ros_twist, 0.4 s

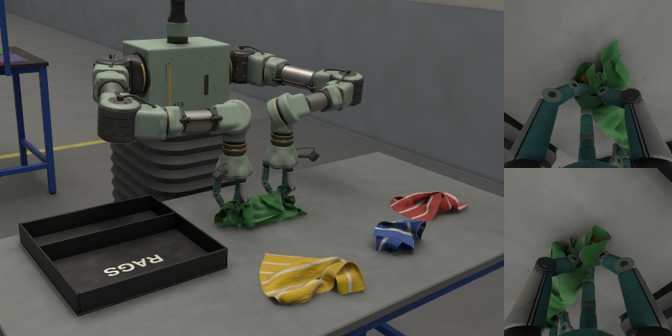R 444 -76 42, 0 1 -100, -100 0 0, 0, tips 0 -12 145, 8 2 143, -2 2 144. L 439 77 40, -1 0 -100, 100 0 -1, 2, tips 0 13 144, 10 1 142, -2 -4 142. Base. Camera 1580 -873 655, -75 56 -34, 59 81 4

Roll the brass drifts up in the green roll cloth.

right_twist: {linear: {x: 0.000, y: 0.000, z: 0.005}, angular: {x: 0.00, y: 0.00, z: 0.00}}
right_gripper: {position: 0.020}
right_thumb: {thumb_x: 0.000, thumb_y: 0.000, thumb_z: 0.000}
right_index: {index_x: 0.000, index_y: 0.000, index_z: 0.000}
right_middle: {middle_x: 0.000, middle_y: 0.000, middle_z: 0.000}
left_twist: {linear: {x: 0.000, y: 0.001, z: 0.006}, angular: {x: 0.00, y: 0.00, z: 0.00}}
left_gripper: {position: 0.015}
left_thumb: {thumb_x: 0.000, thumb_y: -0.005, thumb_z: -0.004}
left_index: {index_x: -0.008, index_y: 0.004, index_z: -0.010}
left_middle: {middle_x: 0.007, middle_y: 0.003, middle_z: -0.007}
cmd_vel: {linear: {x: 0.000, y: 0.000}, angular: {z: 0.000}}
